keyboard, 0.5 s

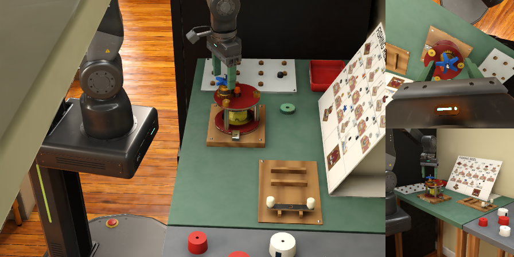R 48 888 1475, 0 100 0, -43 0 90, 73. Base. Camera 1041, -2 58 81, 100 4 0

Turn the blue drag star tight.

> a2 r1 s4 q60
